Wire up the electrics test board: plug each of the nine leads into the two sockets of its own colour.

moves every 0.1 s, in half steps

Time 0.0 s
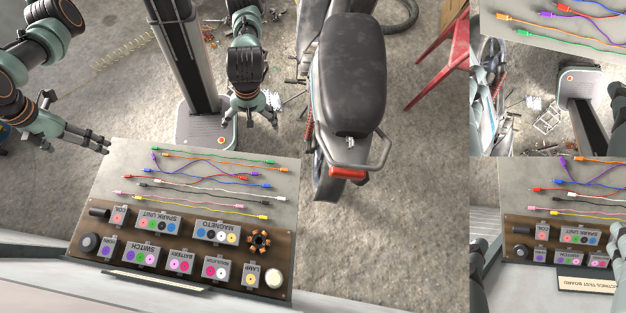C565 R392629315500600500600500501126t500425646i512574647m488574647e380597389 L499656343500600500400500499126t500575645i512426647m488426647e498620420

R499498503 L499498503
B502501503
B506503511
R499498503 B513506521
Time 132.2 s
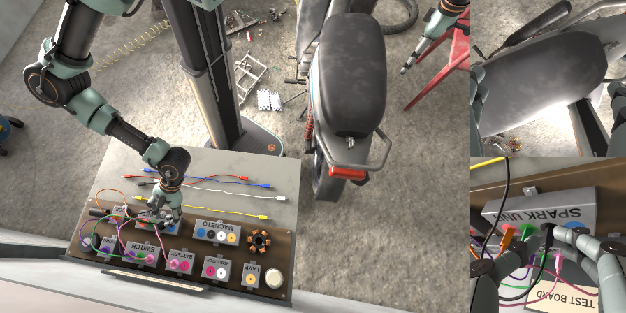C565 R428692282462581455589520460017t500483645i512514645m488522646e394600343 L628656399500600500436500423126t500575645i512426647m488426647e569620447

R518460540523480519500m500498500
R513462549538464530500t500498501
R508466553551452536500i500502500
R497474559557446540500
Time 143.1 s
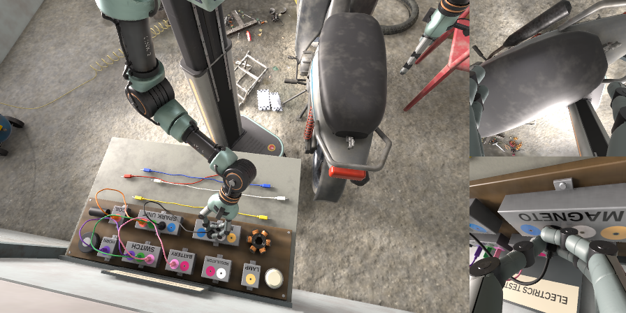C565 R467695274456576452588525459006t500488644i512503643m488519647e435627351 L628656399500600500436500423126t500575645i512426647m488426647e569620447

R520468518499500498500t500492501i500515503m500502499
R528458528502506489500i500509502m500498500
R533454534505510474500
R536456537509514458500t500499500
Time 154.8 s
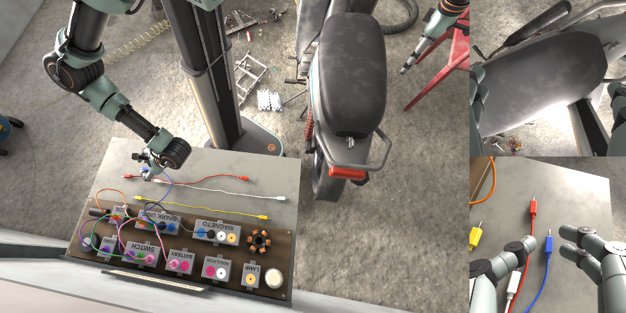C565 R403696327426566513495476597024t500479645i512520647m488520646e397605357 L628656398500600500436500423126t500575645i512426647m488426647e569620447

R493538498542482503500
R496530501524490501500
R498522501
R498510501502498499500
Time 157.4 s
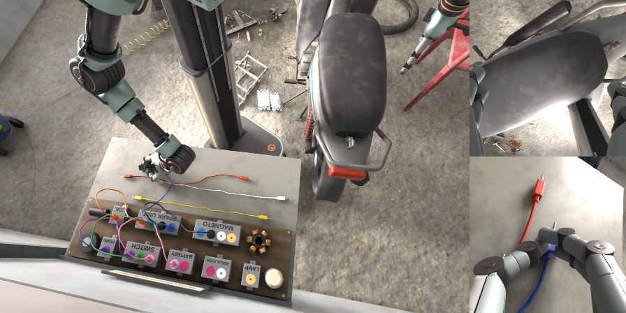C565 R402707329425565511480461590000t500494643i512499642m488513647e405613361 L628656399500600500436500423126t500575645i512426647m488426647e569620447

R500460500491502499500t500519489i500491495m500476488
R502432499474508493500t500513493i500495497m500480491
R511412500454514486500t500508497i500499500m500485494
R528396495440522478500m500484494
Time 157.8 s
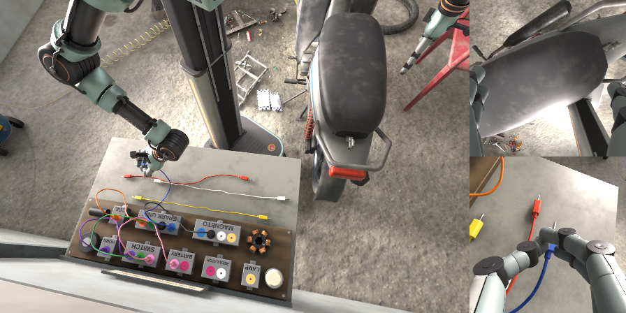C565 R403694328428569503483479596000t500493644i512500643m488513647e394603361 L628656398500600500436500423126t500575645i512426647m488426647e569620447

R553396488435528472500t500512494i500496498m500482492
R580424475437532466500t500515492i500493496m500480491
R605454461437536460500t500518490i500491495m500478490
R615488449440540457500t500520488i500490494m500476488
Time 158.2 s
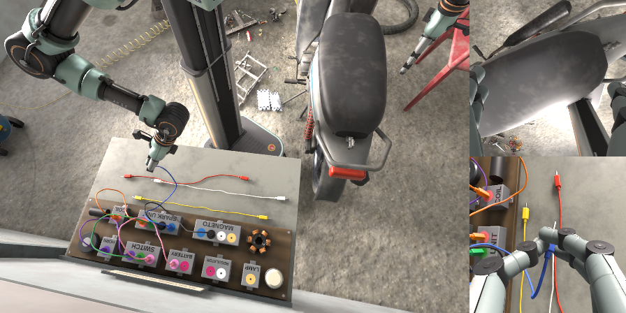C565 R422678321447582479511531595000t500493644i512499643m488513647e387592357 L628656399500600500436500423126t500575645i512426647m488426647e569620447

R612508441443540454500t500522487i500488493m500474487
R602516432448540449500t500520489i500490495m500475488
R595518424451542446500t500520488i500490494m500474487
R585520415455542445500t500521487i500489494m500473486
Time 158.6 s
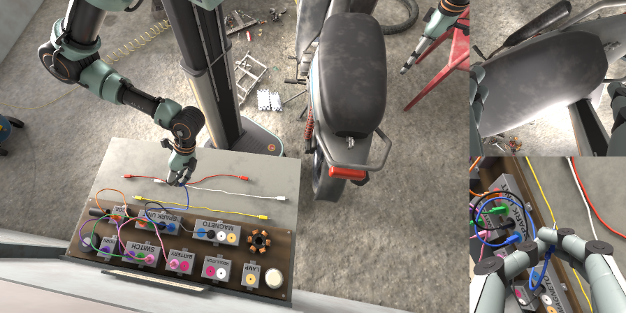C565 R444682305469586461552550569000t500494643i512498642m488513647e394603361 L628656399500600500436500423126t500575645i512426647m488426647e569620447

R575522411458542443500
R562522405460540441500
R546520405462538442500
R525518415469532448500
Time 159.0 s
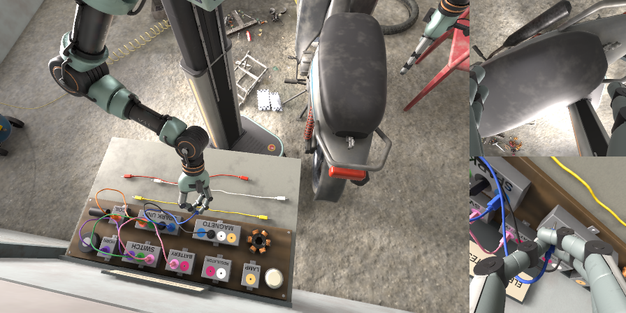C565 R457686285490581443586537536000t500494643i512498642m488513647e399607355 L628656399500600500436500423126t500575645i512426647m488426647e569620447

R511514429475524458500
R499510449483514474500
R497506465490506487500
R496502484t500516492i500493496m500476489
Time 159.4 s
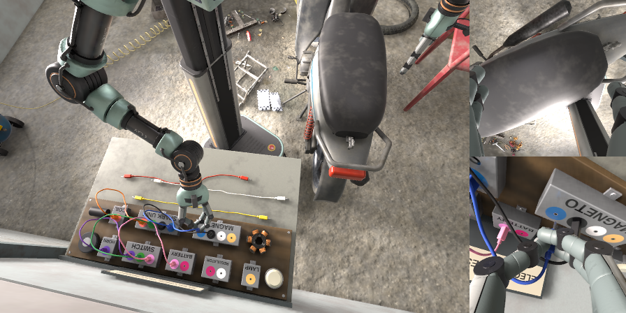C565 R457688275497576435594525525000t500494643i512498642m488513647e399607350 L628656399500600500436500423126t500575645i512426647m488426647e569620447

R497500497499500498500t500510496i500497499m500481492
Rt500506498i500501500m500484493
Rt500507497
Rt500508496i500499499
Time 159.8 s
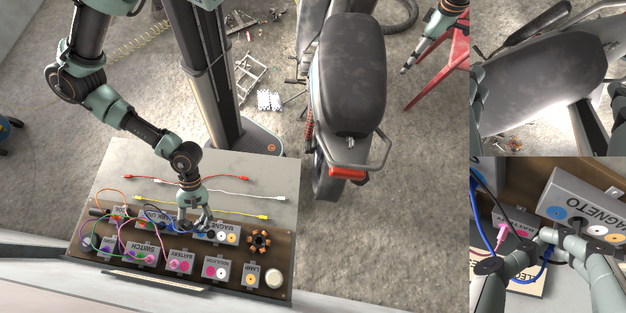C565 R457689274498576435594524525000t500492645i512500643m488512647e399607349 L628656399500600500436500423126t500575645i512426647m488426647e569620447

R499502503
R497506503
R497508503
R498510501499500503500
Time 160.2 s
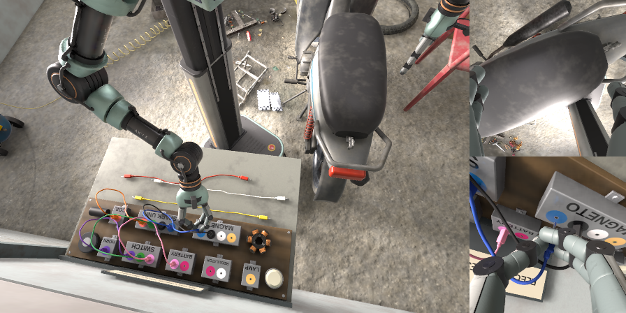C565 R457690274497576435594525525000t500492644i512500643m488512647e399607350 L628656399500600500436500423126t500575645i512426647m488426647e569620447

R498508501
R499508503500500500500
R499508503
R498510501
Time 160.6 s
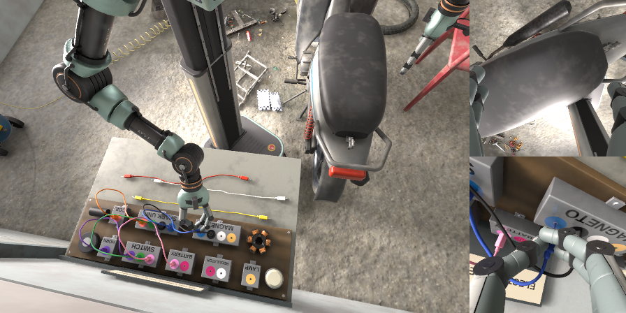C565 R457692274497576435594525525000t500492644i512500643m488512647e401609351 L628656399500600500436500423126t500575645i512426647m488426647e569620447

R498508501
R498508501
R498510501
R498510501
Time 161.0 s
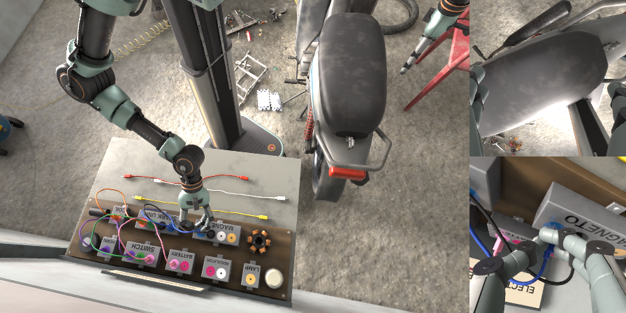C565 R457694274497576435594525525000t500492644i512500643m488512647e402610352 L628656399500600500436500423126t500575645i512426647m488426647e569620447

R496512501t500511495i500497498m500483492
R496512500t500514493i500494497m500481491
R495514498t500517491i500492496m500479489
R493514498t500519490i500491495m500477488
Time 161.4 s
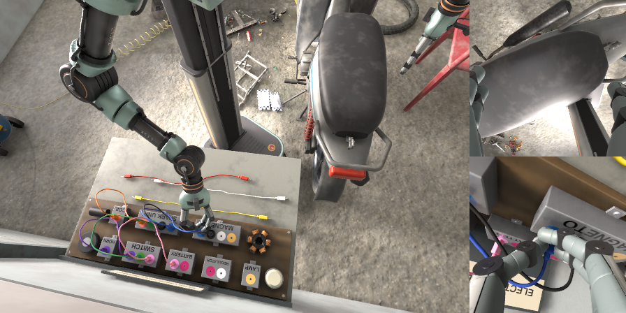C565 R457696274497576435594525525000t500493644i512498642m488512646e403611353 L628656399500600500436500423126t500575645i512426647m488426647e569620447

Rt500521488i500490494m500475487
R493512498t500522488i500489494m500474487
hold
R494512500
Rt500519490i500492495m500477489
R496508500t500508496i500497498m500490496
R498502501t500499500i500501500m500501500
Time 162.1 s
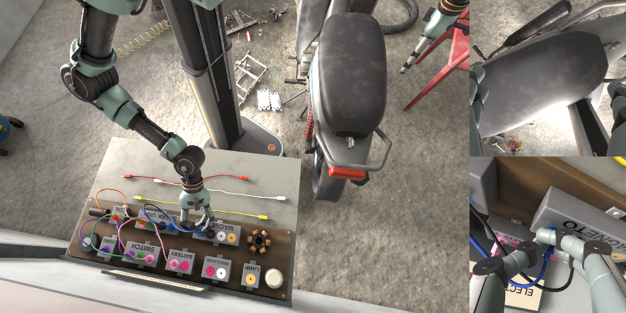C565 R457696274497575434594525525000t500492644i512497642m488512646e403611353 L628656399500600500436500423126t500575645i512426647m488426647e569620447

R498500501t500498500i500502500m500502500
R498498501t500497500i500503500m500503500
R497494503t500497500i500504500m500503500
R498490507t500492501i500515503m500508500
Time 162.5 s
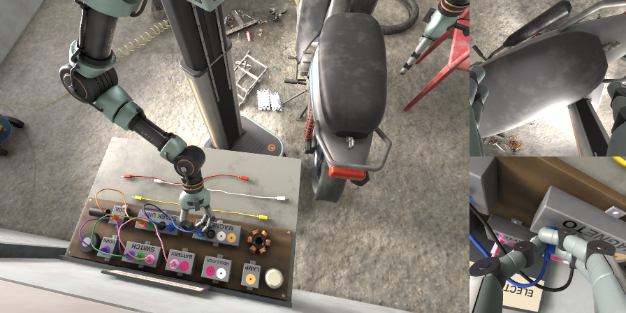C565 R457695274497576435594525525001t500489644i512500642m488515646e403611353 L628656398500600500436500423126t500575645i512426647m488426647e569620447

R501482514t500492501i500517504m500508500
R503472525t500493501i500515504m500505500
R506462538505506491500t500496501i500509502m500499500
R513456551512512482500i500505501
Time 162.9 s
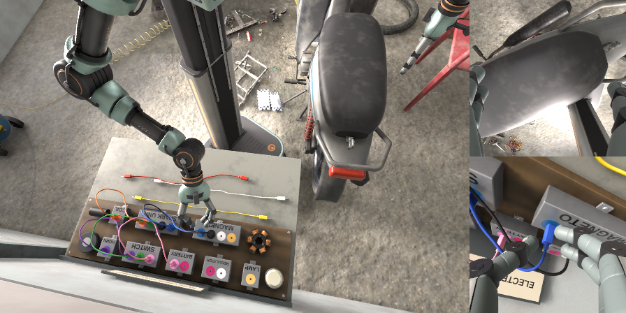C565 R458690279498577436594523524021t500481645i512516646m488522646e400608354 L628656399500600500436500423126t500575645i512426647m488426647e569620447

R519454559522520468500t500498500m500498500
R524458566531524453500t500499500
R529470568535524446500i500501500
R534480570538522444500
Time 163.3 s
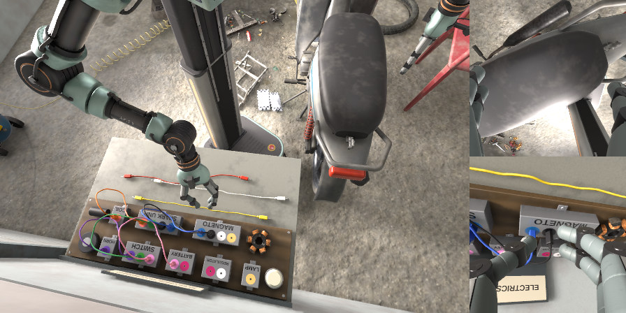C565 R463682293513586451599490510022t500480645i512519646m488520646e390595347 L628656399500600500436500423126t500575645i512426647m488426647e569620447

R538488571541522445500
R541494568542522447500
R545502566543524446500
R548508563545528450500
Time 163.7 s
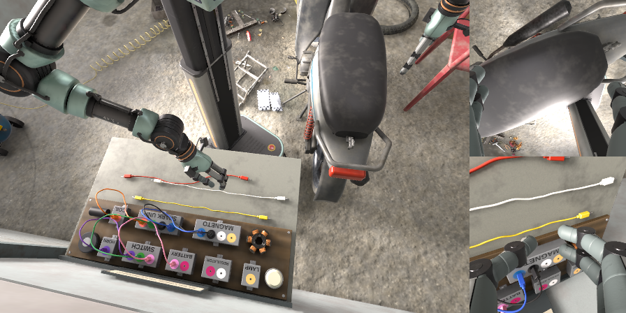C565 R473681307542587473587453485023t500480645i512519646m488520646e385586341 L628656398500600500436500423126t500575645i512426647m488426647e569620447

R552512555546534452500
R553518548546540454500
R549530539546548458500
R541540529546550463500
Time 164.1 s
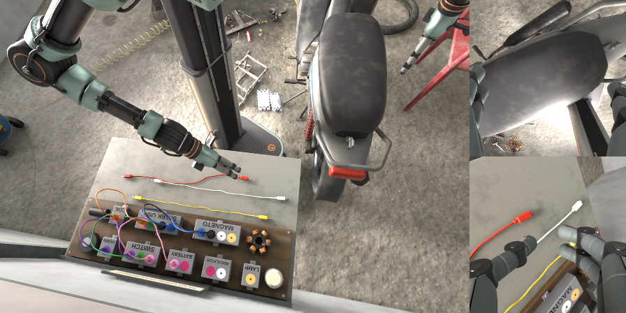C565 R484685317563576484559440445023t500480645i512519646m488520646e389596355 L628656399500600500436500423126t500575645i512426647m488426647e569620447

R530550523546556465500
R518554512541558469500
R510552509539556474500
R502540506531546479500
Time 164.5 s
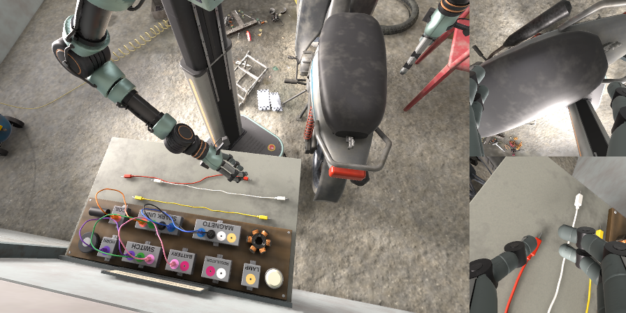C565 R490695320572567479521451415023t500480645i512519646m488520646e399607369 L628656399500600500436500423126t500575645i512426647m488426647e569620447

R499530503518530486500
R499522503509514494500
R501512502
R498504501
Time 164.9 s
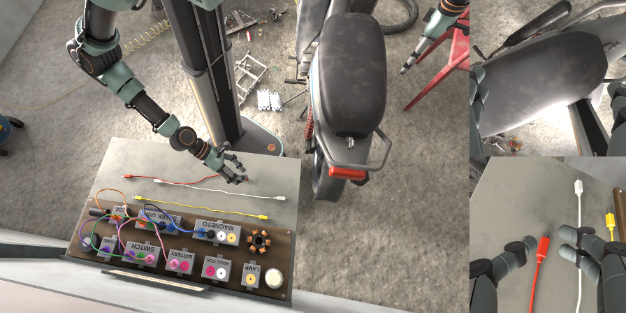C565 R490701320572564473501461408023t500480645i512519646m488520646e403610373 L628656399500600500436500423126t500575645i512426647m488426647e569620447

hold
hold
hold
hold
R499512503500498500500t500505500i500496500m500496500
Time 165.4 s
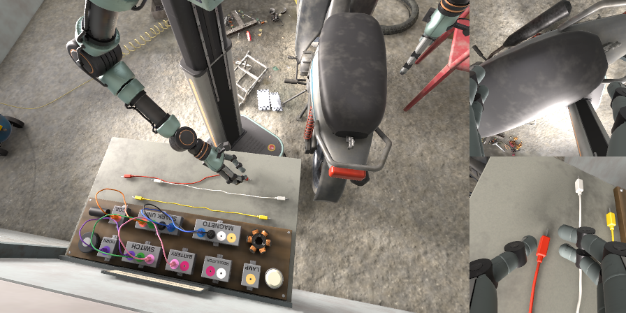C565 R490702320572564473501461408023t500480645i512519646m488520646e403610372 L628656399500600500436500423126t500575645i512426647m488426647e569620447

R499522503500496500500
R499522503t500505500m500495500
R498516501t500505500i500496500m500495500
R498512501t500505500i500496500m500495500
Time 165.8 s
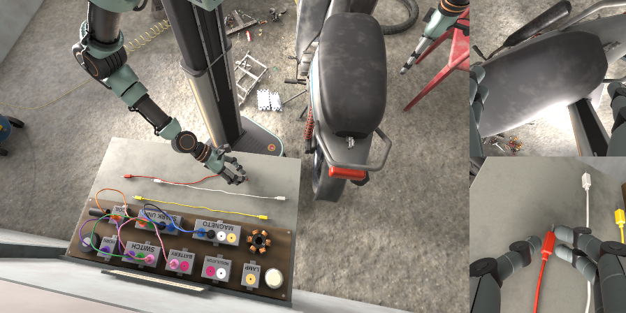C565 R490706321573564475502461408012t500486645i512515646m488515646e405612372 L628656399500600500436500423126t500575645i512426647m488426647e569620447

Rt500505500i500496500m500495500
R498504501501500502500t500504500i500496500m500495500
Rt500498501i500496501m500500499
Ri500496500m500500499
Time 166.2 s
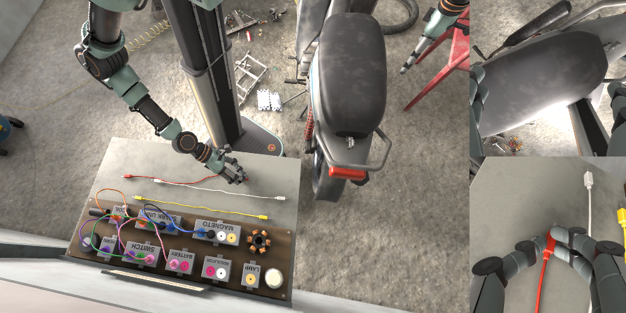C565 R490707321573564475503461408005t500491645i512511646m488513647e406612372 L628656399500600500436500423126t500575645i512426647m488426647e569620447

Ri500495500
Rt500499500i500499499
Rt500510496i500493497m500490497
Rt500520490i500486493m500482493
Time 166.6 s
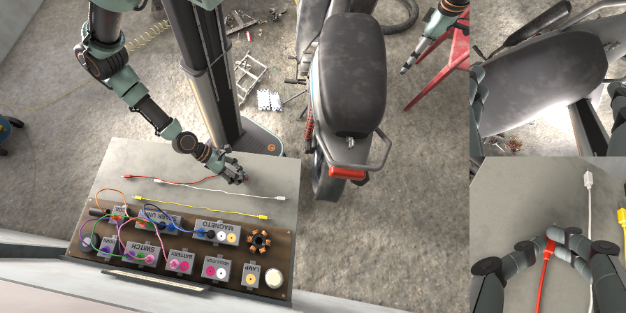C565 R490707321572564475503461408002t500491644i512506646m488514647e406612372 L628656399500600500436500423126t500575645i512426647m488426647e569620447

Rt500526484i500480489m500476489
Rt500520488i500486493m500478490
Rt500521487i500487493m500475488
R498500501t500515491i500492495m500479490
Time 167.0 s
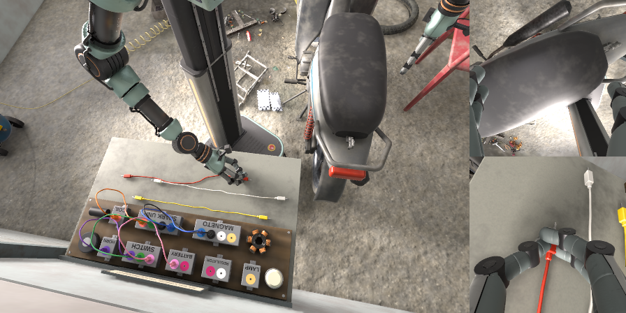C565 R490707321572564475503461408000t500495643i512500643m488514647e406612372 L628656399500600500436500423126t500575645i512426647m488426647e569620447

R498498501t500510495i500496498m500483493
R498486501t500507497i500498499m500485494
R497472499500498500500t500507497i500499499m500486494
R497464497500488504500t500507497m500487495
